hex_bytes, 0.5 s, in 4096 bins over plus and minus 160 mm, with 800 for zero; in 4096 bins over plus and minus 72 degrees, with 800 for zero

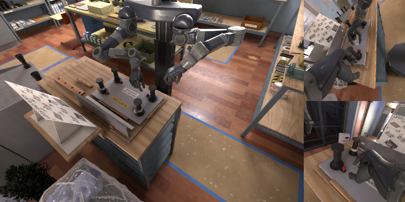R -87 664 708, 34 87 -34, -30 -24 -92, 16, tips 15 25 124, 15 69 125, 6 43 74, -10 40 66, -21 39 59. L 104 584 670, 0 100 0, 100 0 -3, 30, tips 15 -24 124, 24 -69 126, 6 -69 125, -10 -40 66, -21 -39 59. Base. Camera 1605, -3 75 67, 100 4 0

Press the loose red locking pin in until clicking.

7C77F172D7B273A658D7D800800800800800800800800800800800800800800800800800800800800800B0C800800800800800800800800800800800800800800800800800800
